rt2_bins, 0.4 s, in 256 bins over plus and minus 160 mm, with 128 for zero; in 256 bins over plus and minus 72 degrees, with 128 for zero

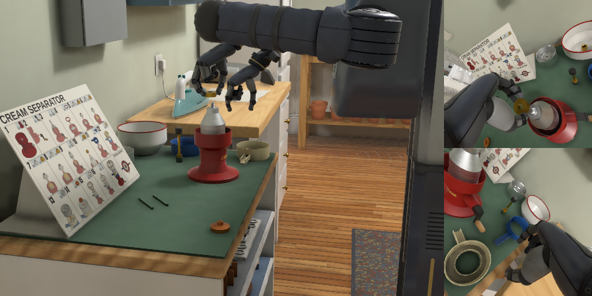R 425 -412 159, 0 0 -100, 92 39 0, 36, tips 15 12 124, 15 82 125, 7 44 75, -10 40 65, -22 39 59. L 468 -157 255, 0 0 -100, -93 -36 0, 27, tips 15 -26 124, 24 -68 125, 6 -68 125, -10 -43 56, -22 -41 51. Base. Camera 156 1319 517, 18 -95 -27, -98 -19 0

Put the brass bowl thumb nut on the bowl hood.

0 128 128 128 128 128 128 161 128 128 128 128 128 128 128 128 128 128 128 128 128 128 128 125 125 118 128 128 130 223 128 128 128 128 128 128 128 128 128 128 128 128 128 128 128 128 128 128
